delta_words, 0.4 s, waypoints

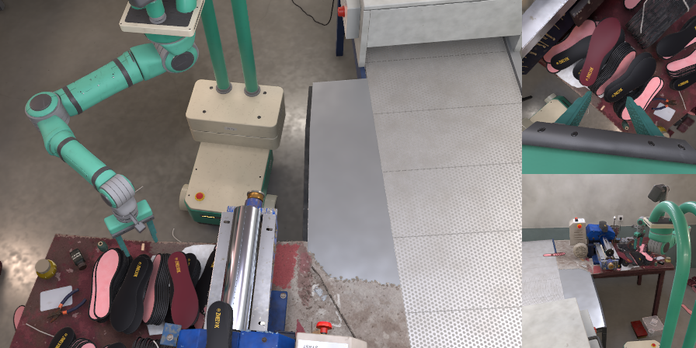R -504 1589 708, -2 99 -14, -86 -9 -50, 82. Camera 2582, -7 86 51, 100 8 0

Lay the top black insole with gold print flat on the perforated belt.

R left 16 down 28 near 14 tipnear 8 cw 13 tipright 2 close 10
